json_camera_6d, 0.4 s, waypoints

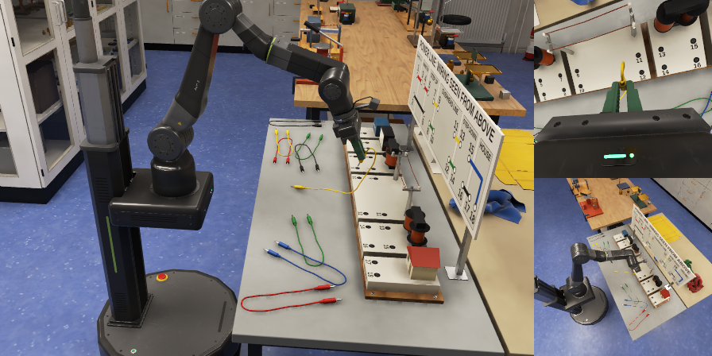R 270 -70 1444, 41 78 47, -21 58 -79, 11. Base. Camera 854, 2 -87 -49
{"arm": {"position": [0.270, -0.070, 1.444], "rotation": [0.888, -0.230, -0.398, -0.205, 0.577, -0.791], "gripper": 0.011}, "base": [0.000, 0.000, 0.000]}

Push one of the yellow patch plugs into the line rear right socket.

{"arm": {"position": [0.330, -0.001, 1.437], "rotation": [0.794, -0.536, -0.287, 0.062, 0.541, -0.838], "gripper": 0.000}, "base": [0.000, 0.000, 0.000]}
